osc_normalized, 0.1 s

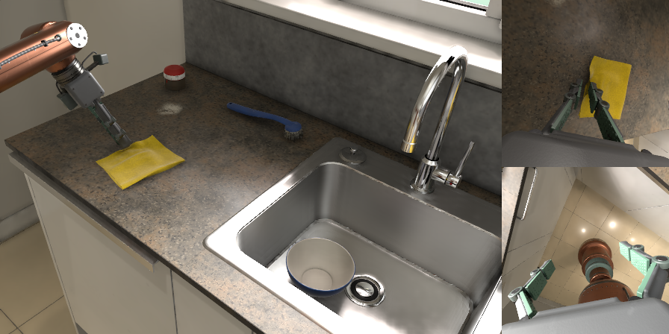R 510 14 1150, 0 0 -100, 0 -100 0, 138. L 244 954 948, 44 2 -90, 52 -82 23, 18. Camera 443 2 1580, 10 79 -61, 99 -9 4

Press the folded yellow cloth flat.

[0.000, 0.000, 0.000, 0.000, 0.000, 0.000, -1.00, -0.007, -0.017, 0.114, 0.057, 0.070, 0.008, 0.28]
